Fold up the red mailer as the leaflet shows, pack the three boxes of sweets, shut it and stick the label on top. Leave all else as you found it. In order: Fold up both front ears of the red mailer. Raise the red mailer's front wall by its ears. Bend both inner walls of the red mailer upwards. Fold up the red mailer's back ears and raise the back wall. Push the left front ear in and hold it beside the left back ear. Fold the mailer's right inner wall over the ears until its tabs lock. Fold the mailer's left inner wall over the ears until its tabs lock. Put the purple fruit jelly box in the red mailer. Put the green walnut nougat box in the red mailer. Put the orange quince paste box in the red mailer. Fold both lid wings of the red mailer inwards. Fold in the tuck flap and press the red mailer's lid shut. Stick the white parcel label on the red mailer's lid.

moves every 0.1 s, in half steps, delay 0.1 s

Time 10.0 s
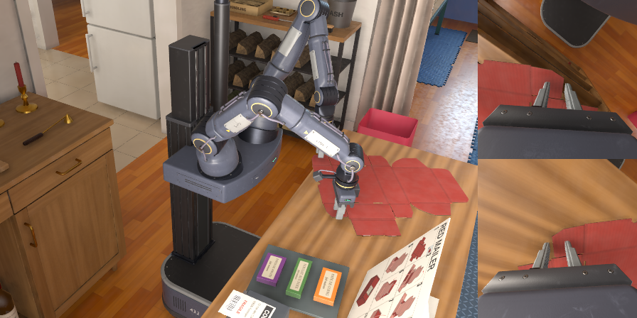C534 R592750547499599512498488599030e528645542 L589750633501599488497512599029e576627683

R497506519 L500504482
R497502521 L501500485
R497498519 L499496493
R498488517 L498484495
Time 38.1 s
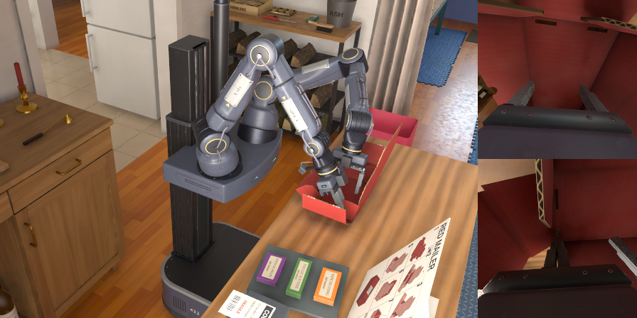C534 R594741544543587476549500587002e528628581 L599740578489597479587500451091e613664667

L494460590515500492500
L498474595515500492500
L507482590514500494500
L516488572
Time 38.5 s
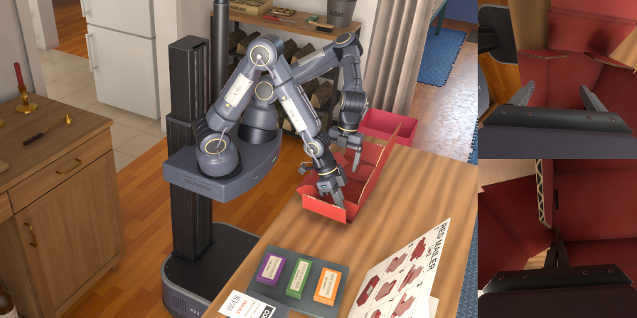C534 R594741544542587477549500587002e528628581 L599732596495599489588499452091e607654680

L519496552
L514500527
L505500509
hold
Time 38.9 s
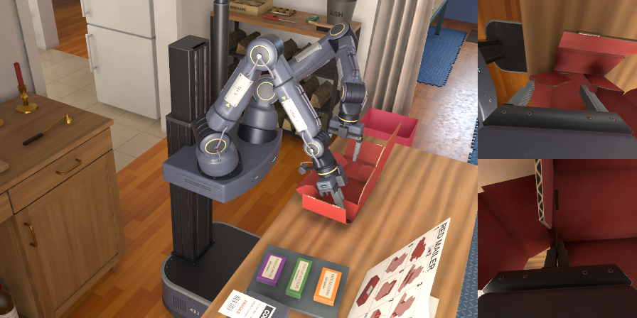C534 R594741544542587476549500587002e528628581 L602731606495599491587500451091e606652686

hold
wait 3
L500502500
hold
hold
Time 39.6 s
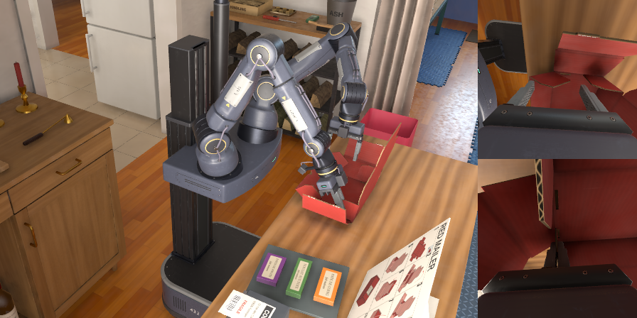C534 R594741544542587477549500587002e528628581 L602731606495599491587500451091e606652686

hold
L506508501500504500500e510514498
L515516501503508499493
L517510497
L517500493501502498484
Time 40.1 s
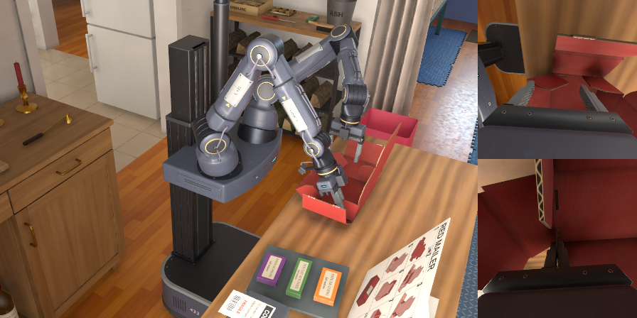C534 R594741544542587476549500587002e528628581 L604733606494600493586501448091e608655686

L520500487
L522502486502500496500
L526506484
L529508481503498495500
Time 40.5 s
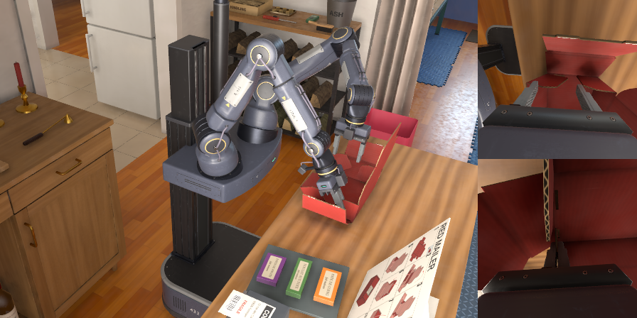C534 R594741544543587476549500587002e528628581 L608731603495600494585502448076e609656683

L532512480
L528516483500500496500
L523516485500500496500
L517516488
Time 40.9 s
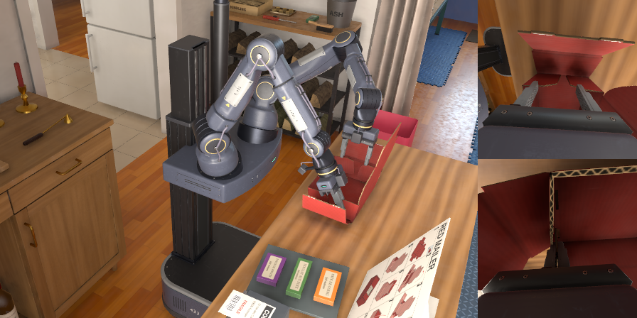C534 R594741544542587477549500587002e528628581 L614732600496600496585501448075e610658678

L512520493
L506522496499500497500
hold
hold
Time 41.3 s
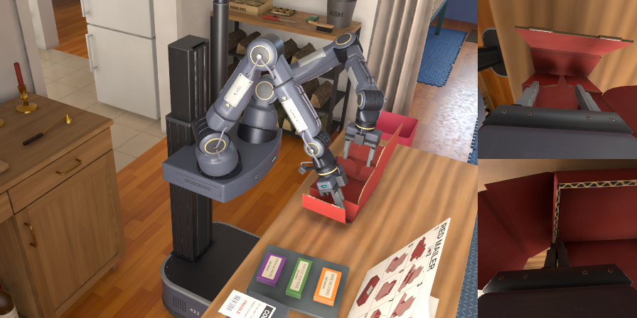C534 R594741544542588477549500587002e528628581 L615732599496600496586501448073e610659677

R498514504 L505520498499500497484
R497516505 L505520498500500500500
R495518506
R494518508 L503520499500500500500
R494516508 L500518500502500501500
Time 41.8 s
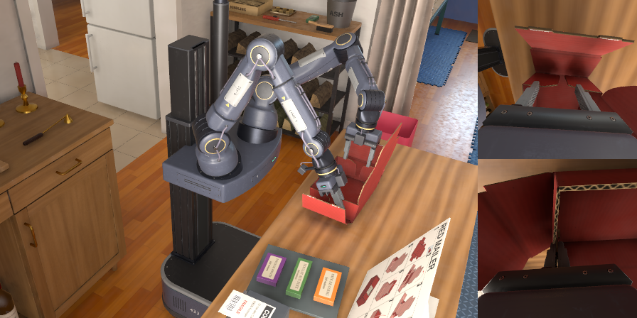C534 R594742544543587476549500587003e528628581 L615733599496600496585501448060e611659677

R496512507
hold
hold
R497510505502498505526
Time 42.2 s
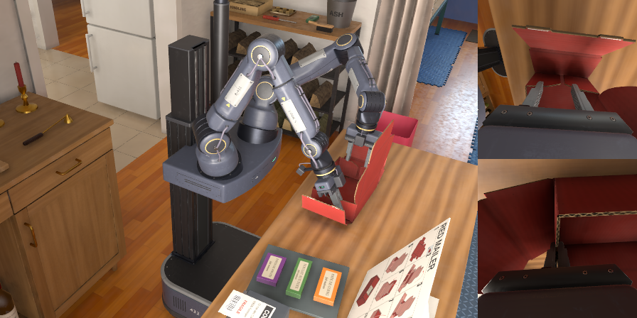C534 R593743545543587476549500587002e528628581 L615733599495600497585502448056e611659677

hold
hold
L502512501500500500500
hold
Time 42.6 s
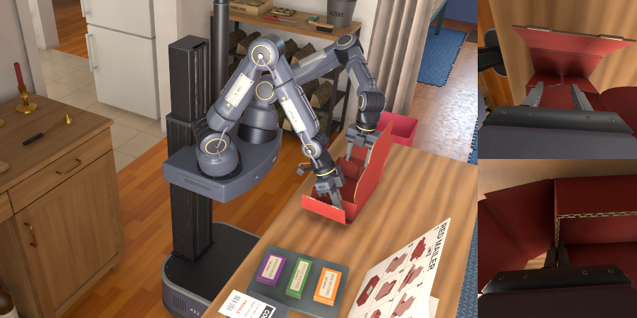C534 R593744545542588476549500587012e529629582 L615733599495600497585503448056e611659677

R500500500
R497494501502500501500
R490470506502502501500
R480442510502506501500
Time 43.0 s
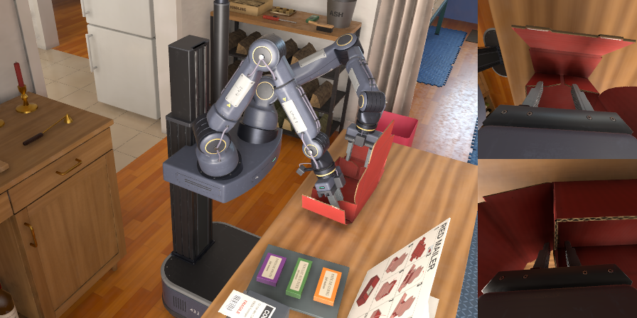C534 R593743545541588477549500587028e527627582 L615733599495600497585503448057e611659677

R467416508507506504500 L499514502
R458402495517504506503
R446408465536498513500
R439430434549490517507e437498402
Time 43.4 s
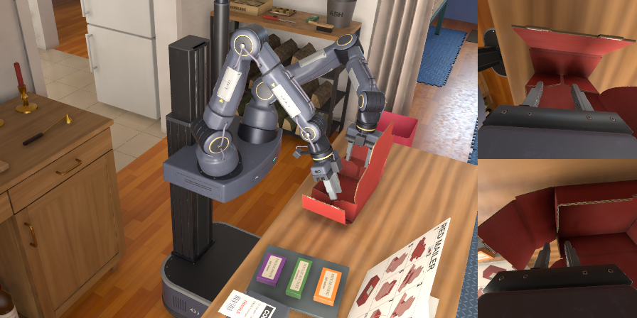C534 R585725546537592485551494586028e508621579 L615733599495600497585502448057e611659677

R437464416552488508500e474514407
R439498410548488497509
R445518417539492492500
R454524431533494492510
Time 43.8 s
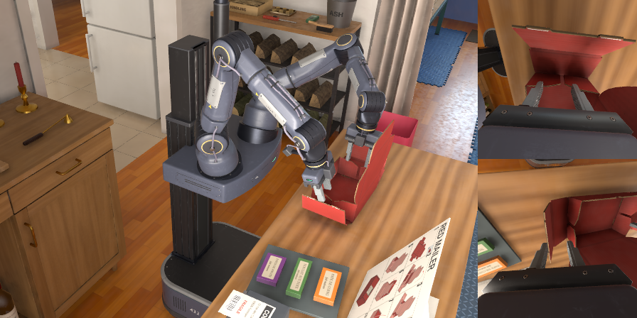C534 R572719528533592521545465582038e507625561 L615733599495600497585502448057e611659677

R475542461528494489500
R495562493524496487512
R511560523519498489500
R524540543513498491509
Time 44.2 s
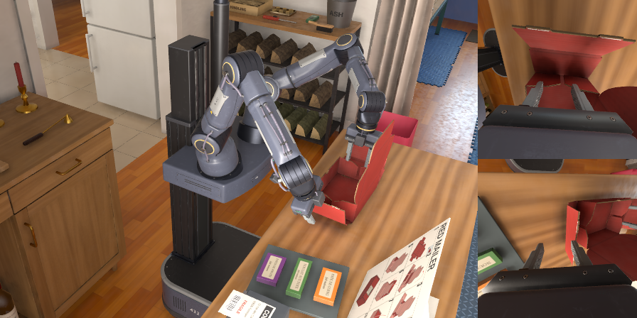C534 R568730522539583541539445574060e514633549 L615733599495600497585503448057e611659677

R534512559510498489500
R541494571508498484503e500492513
R545488576501498480500
R548492570494498481495
